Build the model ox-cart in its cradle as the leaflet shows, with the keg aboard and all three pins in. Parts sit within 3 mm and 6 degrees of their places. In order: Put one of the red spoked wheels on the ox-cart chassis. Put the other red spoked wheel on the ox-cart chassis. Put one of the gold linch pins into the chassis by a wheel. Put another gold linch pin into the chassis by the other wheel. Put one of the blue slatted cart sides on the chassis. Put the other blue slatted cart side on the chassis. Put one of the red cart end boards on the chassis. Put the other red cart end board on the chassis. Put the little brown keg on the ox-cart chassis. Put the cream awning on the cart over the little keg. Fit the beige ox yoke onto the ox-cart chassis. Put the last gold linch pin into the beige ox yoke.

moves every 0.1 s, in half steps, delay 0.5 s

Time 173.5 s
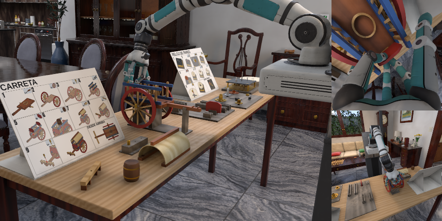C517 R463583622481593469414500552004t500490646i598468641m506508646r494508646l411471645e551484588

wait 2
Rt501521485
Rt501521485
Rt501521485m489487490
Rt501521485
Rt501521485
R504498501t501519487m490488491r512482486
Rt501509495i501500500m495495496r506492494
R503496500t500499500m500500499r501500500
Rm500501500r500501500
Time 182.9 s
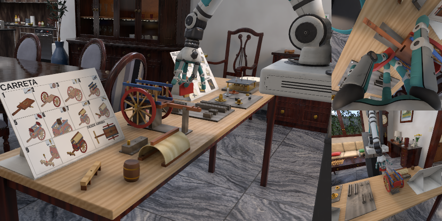C517 R516575597485598484430501571004t500491646i595469643m506509646r494509647l411471645e584440566

R500506503500500503500
hold
hold
hold
R503498500m489484488r512481485
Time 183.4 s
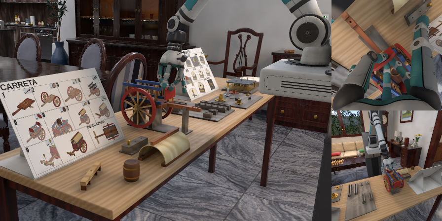C517 R502580591488597478414501551004t500491646i595469643m506509646r494509647l411471646e572447568

R504498501
hold
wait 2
R501496501
R497496506
R493498507
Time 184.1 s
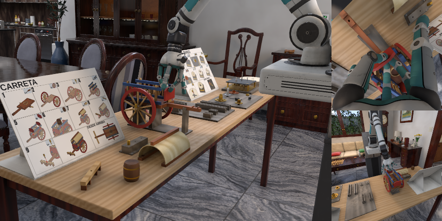C517 R502580592486597478414500551004t500491646i595469643m506509646r494509647l411471645e572447568

R493500507
R494498506
R494498506503500500500
R493498507
R493498507
R496502504
R501506501
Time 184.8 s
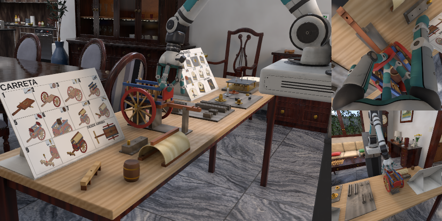C517 R500580593486597478414500551004t500491646i595469643m506509646r494509647l411471645e571448569

R503508500
R503510500
R503510500
R503508500
R503508500
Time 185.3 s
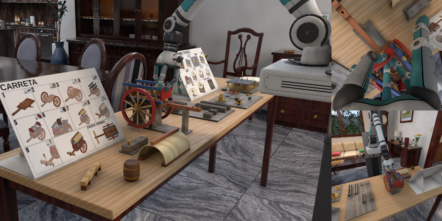C517 R498580594487597479414499551004t500491646i595469643m506509646r494509647l411471645e570449569

hold
hold
hold
Rt500511494i502499499m495492495r507490493
Rt500501500i501500500m500499500r500499500
